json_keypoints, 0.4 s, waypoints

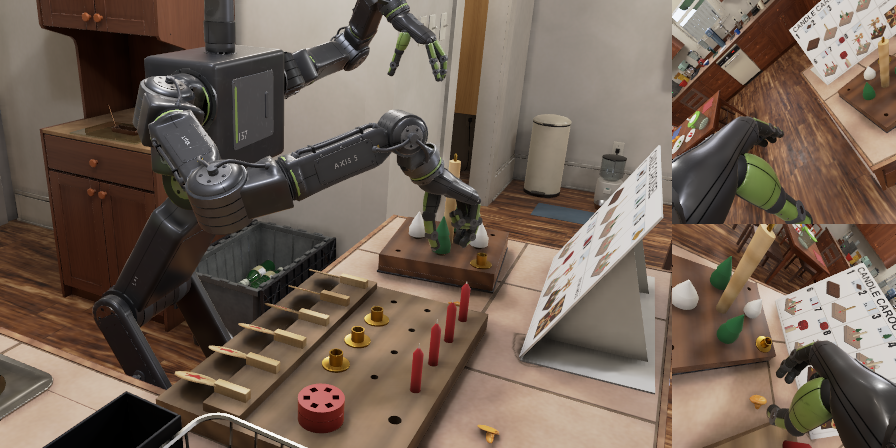R 572 -145 122, 8 -7 -99, 65 76 0, 36, tips 15 21 124, 24 72 125, 7 73 125, -10 40 66, -21 39 60. L 340 340 321, 0 0 -100, -100 0 0, 96, tips 15 12 123, 21 -106 124, 4 -106 125, -13 -107 122, -28 -104 102. Base. Camera 813 -1186 563, -37 85 -37, 91 41 3
{"right": {"points": [561.6, -136.4, 241.5, 553.5, -166.7, 122.3, 589.9, -123.8, 122.2], "thumb": [15.3, 21.3, 124.1], "index": [23.6, 72.4, 125.3], "middle": [6.6, 72.7, 125.0], "ring": [-9.8, 39.9, 66.1], "little": [-21.4, 38.7, 59.8]}, "left": {"points": [340.3, 339.7, 441.2, 282.0, 339.6, 321.3, 398.0, 339.6, 321.1], "thumb": [15.0, 12.0, 123.1], "index": [21.1, -105.7, 124.2], "middle": [4.0, -106.2, 125.3], "ring": [-12.5, -106.9, 121.5], "little": [-28.1, -104.4, 102.2]}, "base": [0.0, 0.0, 0.000]}

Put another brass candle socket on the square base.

{"right": {"points": [488.3, -267.8, 223.2, 493.2, -308.7, 107.0, 529.8, -265.9, 107.1], "thumb": [15.2, 21.4, 124.1], "index": [23.5, 73.2, 125.2], "middle": [6.6, 72.5, 125.0], "ring": [-9.9, 39.9, 66.0], "little": [-21.1, 38.6, 59.9]}, "left": {"points": [340.3, 339.5, 440.9, 281.9, 339.4, 321.1, 397.9, 339.5, 320.8]}}
